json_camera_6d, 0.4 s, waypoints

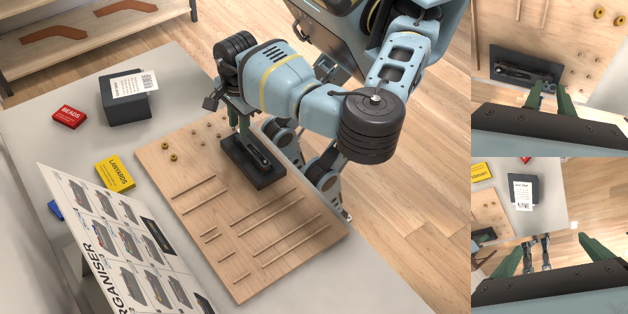R -219 -461 1051, 3 63 78, -55 -64 54, 110. L 8 -71 1057, 3 63 78, -59 -61 52, 29. Base. Camera 860, -3 -63 -78
{"right": {"position": [-0.219, -0.461, 1.051], "rotation": [-0.837, 0.440, -0.325, -0.546, -0.641, 0.539], "gripper": 0.110}, "left": {"position": [0.008, -0.071, 1.057], "rotation": [-0.805, 0.475, -0.356, -0.593, -0.614, 0.521], "gripper": 0.029}, "base": [0.000, 0.000, 0.000]}

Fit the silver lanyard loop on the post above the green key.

{"right": {"position": [-0.219, -0.461, 1.051], "rotation": [-0.837, 0.440, -0.325, -0.546, -0.641, 0.539], "gripper": 0.110}, "left": {"position": [0.009, -0.063, 1.069], "rotation": [-0.809, 0.471, -0.352, -0.588, -0.617, 0.523], "gripper": 0.027}, "base": [0.000, 0.000, 0.000]}
